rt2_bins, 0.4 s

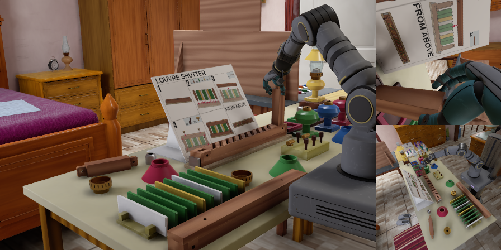R 542 -396 185, -2 -56 -83, 100 -9 4, 41, tips 12 13 104, 20 66 105, 5 66 105. Base. Camera -262 1007 479, 64 -72 -25, -75 -66 -3

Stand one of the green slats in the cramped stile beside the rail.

0 130 165 127 163 129 104 204 129 138 128 128 117 128 128 117 128 128 128 128
